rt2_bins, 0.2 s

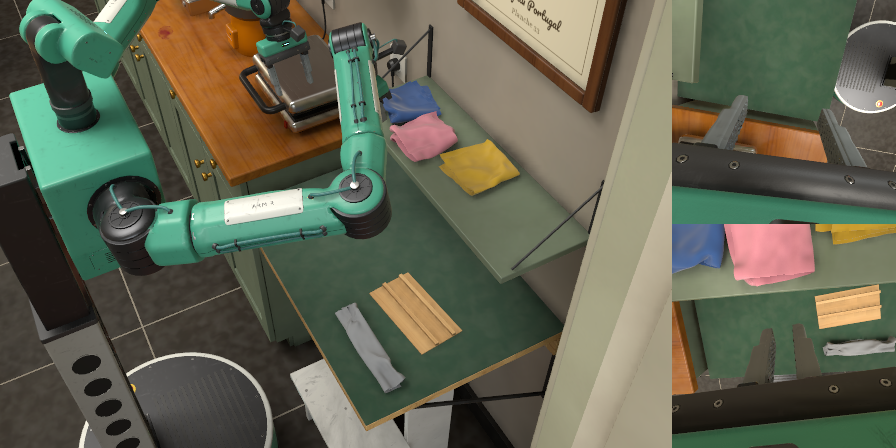R 648 -86 464, 28 2 -96, 9 -100 1, 18. L 551 150 431, 7 -27 -96, -100 0 -7, 70. Base. Camera 25 -1247 1504, 27 63 -72, 89 -45 -5

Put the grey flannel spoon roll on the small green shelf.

0 128 129 128 128 128 128 213 128 129 128 128 128 128 92 128 110 128
